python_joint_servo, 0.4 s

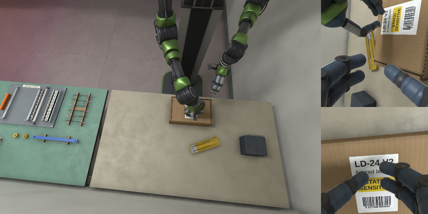R joints -20 9 79 38 -74 102, 501 1 121, 5 0 -100, 1 -100 0, 13, tips 0 -16 146, 12 15 147, -12 14 147. L joints -21 -32 123 6 -75 10, 378 102 207, 78 -25 -57, -59 -1 -81, 23, tips 0 21 146, 12 -19 147, -12 -19 147. Torso joints 798. Base. Camera 803 -155 995, -35 -4 -94, -9 100 -1
right.servo_j([-0.351, 0.151, 1.383, 0.669, -1.286, 1.778])
right.gripper.move(0.013)
right.move_thumb(0.000, -0.016, 0.146)
right.move_index(0.012, 0.015, 0.147)
right.move_middle(-0.012, 0.014, 0.147)
left.servo_j([-0.372, -0.564, 2.154, 0.105, -1.306, 0.181])
left.gripper.move(0.023)
left.move_thumb(0.000, 0.021, 0.146)
left.move_index(0.012, -0.019, 0.147)
left.move_middle(-0.012, -0.019, 0.147)
torso.move(0.798)
base.move(0.000, 0.000, 0.000)

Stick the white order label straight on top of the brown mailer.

right.servo_j([-0.271, -0.196, 1.827, 0.642, -1.127, 1.541])
right.gripper.move(0.091)
right.move_thumb(0.000, -0.058, 0.146)
right.move_index(0.012, 0.056, 0.147)
right.move_middle(-0.012, 0.057, 0.147)
left.servo_j([-0.377, -0.567, 2.159, 0.103, -1.308, 0.187])
left.gripper.move(0.096)
left.move_thumb(0.000, 0.059, 0.146)
left.move_index(0.012, -0.058, 0.147)
left.move_middle(-0.012, -0.058, 0.147)
